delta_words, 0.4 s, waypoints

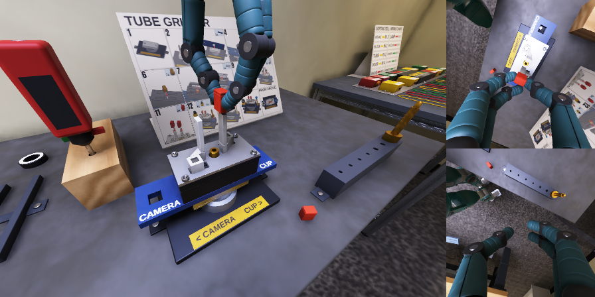R 329 -40 135, 1 100 -1, 53 0 85, 22, tips 0 -20 145, 12 19 146, -12 20 147. L 2 53 173, 7 99 -10, -77 12 63, 5, tips 0 13 146, 12 -14 147, -12 -3 144. Base. Head 0 38. Camera 234, 0 61 79, 100 0 0

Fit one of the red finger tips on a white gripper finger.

R right 0t500501500i500500500m500500500 L down 2 away 1 tipaway 0 close 5t500492497i500513494m500500500 B500500500 E500500
